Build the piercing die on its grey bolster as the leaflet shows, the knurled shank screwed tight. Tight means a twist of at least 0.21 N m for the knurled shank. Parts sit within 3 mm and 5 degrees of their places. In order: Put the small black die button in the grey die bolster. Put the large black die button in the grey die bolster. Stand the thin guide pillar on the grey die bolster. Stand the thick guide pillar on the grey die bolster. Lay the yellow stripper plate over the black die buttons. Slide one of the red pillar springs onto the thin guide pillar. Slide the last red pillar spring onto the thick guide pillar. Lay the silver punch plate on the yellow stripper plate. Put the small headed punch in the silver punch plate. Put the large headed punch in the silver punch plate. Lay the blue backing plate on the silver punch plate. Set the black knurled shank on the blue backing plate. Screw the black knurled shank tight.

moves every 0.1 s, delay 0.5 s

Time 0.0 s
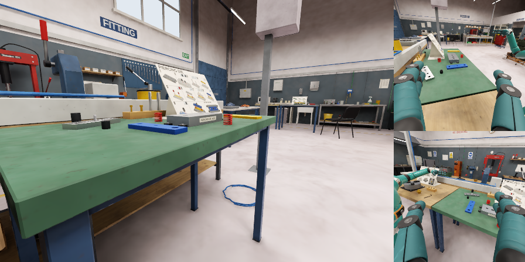C510 R568442320402508520519486597126t500425646i512574647m488574647e629501266 L381461301578507563563501422126t500575645i512426647m488426647e361482198 E488510

hold
R500497500 L500497500e500504504
R500490499e495497507 L500491499e501510507
R500482498501500500500e491492511 L500483499501500500500e502509511
R500476498e491485510 L501476499e503502513
R500471498501500500500e493477508 L501470499e503494514
R500473499e494477505 L500472499500500500500e503489511
R500476499e495478502 L500476499e503486508
R500478499500500500500e495479501 L500478500e504486506
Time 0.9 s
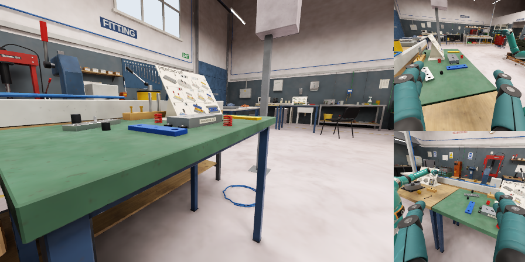C510 R568441319402507520519486597126t500425646i512574647m488574647e627502268 L381460300578507563563502422126t500575645i512426647m488426647e361488200 E488510

R500479499e495479499 L501478500501500500500e504485506
R500478500e495477498 L501477500e505483505
R500478500500500500500e495477498 L500479500e505482506
R499481501e495478497 L500482500e506483506
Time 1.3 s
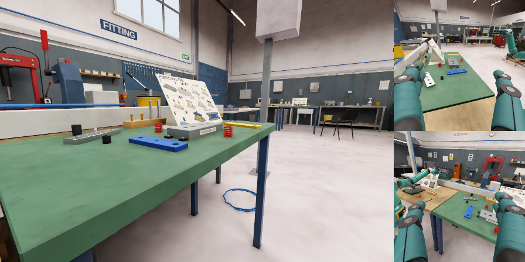C510 R568440317402507520519485597126t500425646i512574647m488574647e625503269 L382459298578506563563502422126t500575645i512426647m488426647e363495203 E488510

R499488503499500499500e494482494 L500489502498500500500e507485505
R499496504498500499500e494488493 L500497503e508490505
R499503505 L500504504498500500500e505497504
Le501502502
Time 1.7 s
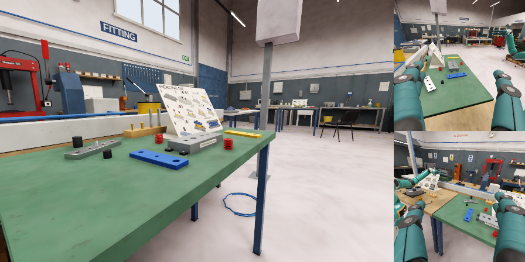C510 R569443315402507520519484597126t500425646i512574647m488574647e623506268 L382461296578505563562503422126t500575645i512426647m488426647e365500205 E488510

hold
hold
hold
hold
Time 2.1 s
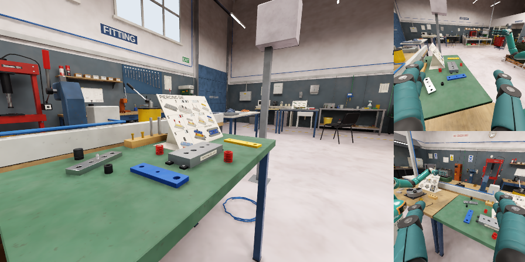C510 R569450316402508520519486597126t500425646i512574647m488574647e620510265 L382469296578507562562502422126t500575645i512426647m488426647e369506206 E488510

hold
B500498501
B500496502
B500495503
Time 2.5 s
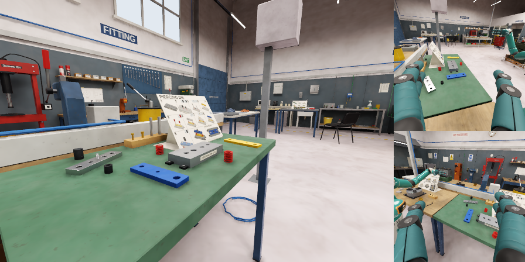C510 R569450317402508520519486597126t500425646i512574647m488574647e621510265 L382469297578507562562501422126t500575645i512426647m488426647e368506206 E488510

B501494504
B501493505
B500491506
B500490506
B501489506
L500499500 B501488507
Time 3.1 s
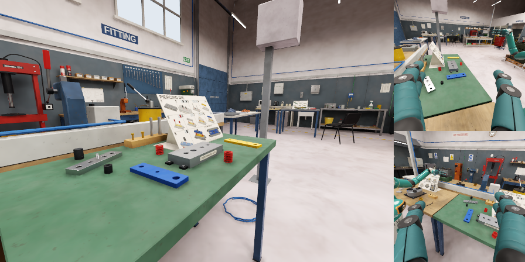C510 R569450316402508520519486597126t500425646i512574647m488574647e621510265 L382469297578507562562501422126t500575645i512426647m488426647e368506206 E488510

B501487509
B501485510
B501484510
B501483510
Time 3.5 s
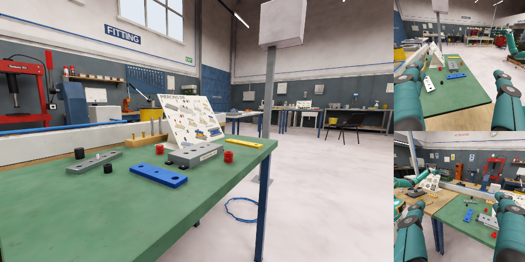C510 R569450316402508520519486597126t500425646i512574647m488574647e621510266 L382469297578507562562501422126t500575645i512426647m488426647e369506206 E488510

B501482511
B501481512
B501480512
B501478513
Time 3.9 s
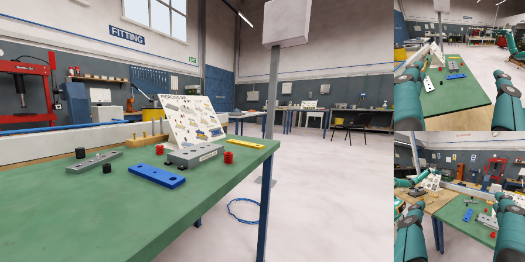C510 R569450316402508520519486597126t500425646i512574647m488574647e621510265 L382469297578507562562501422126t500575645i512426647m488426647e368506206 E488510

B501477514
B502476515
B502475515
B502474516
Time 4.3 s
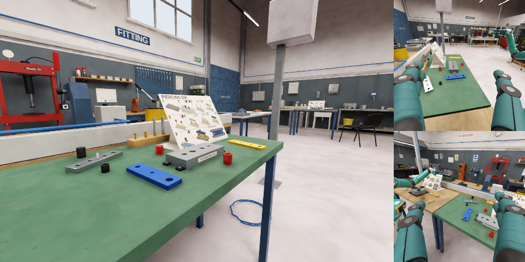C510 R569450316402508520519486597126t500425646i512574647m488574647e622510266 L382469297578507562562501422126t500575645i512426647m488426647e369506206 E488510

B502474517
B502473517
B502471517
B502470518
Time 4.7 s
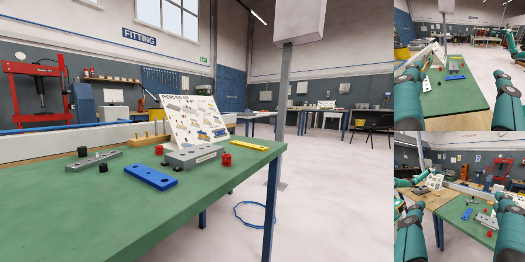C510 R569450316402508520519486597126t500425646i512574647m488574647e622510266 L382469297578507562563501422126t500575645i512426647m488426647e370506206 E488510

B502469519
B502469520
B502468520
B502467520
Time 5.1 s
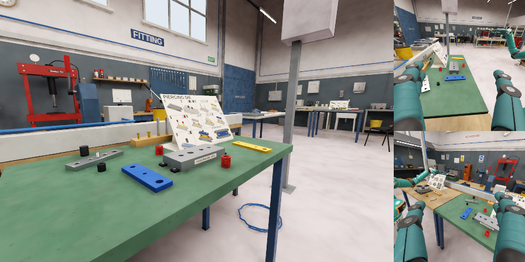C510 R568450316402508520519486597126t500425646i512574647m488574647e622510266 L382469297578507562563501422126t500575645i512426647m488426647e370506206 E488510

B502466521
B502466522
B503465522
B503464522
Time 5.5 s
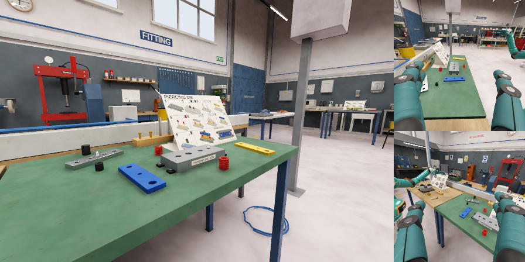C510 R569450316402508520519486597126t500425646i512574647m488574647e622510267 L382469297578507562563501422126t500575645i512426647m488426647e370506206 E488510

B503463522
B503463523
B503462524
B502462524
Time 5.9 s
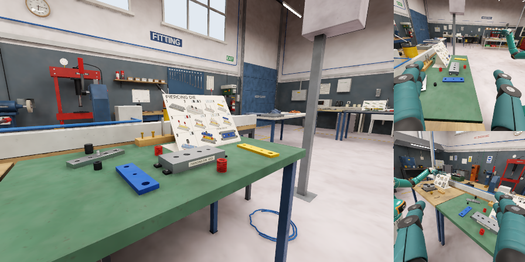C510 R569450316402508520519486597126t500425646i512574647m488574647e622510267 L382468297578507562563501422126t500575645i512426647m488426647e370506206 E488510

B502461524
B503460524
B503460525
B503461524
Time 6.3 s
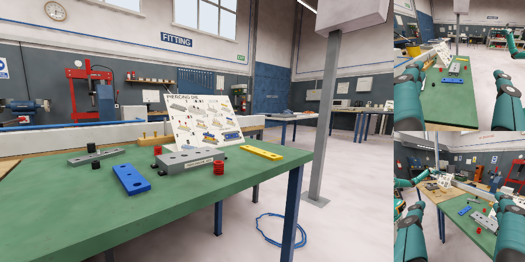C510 R569450316402508520519486597126t500425646i512574647m488574647e622510267 L382468297578507562563501422126t500575645i512426647m488426647e370506205 E488510

B503460525
B503459525
B503459525
B503459525
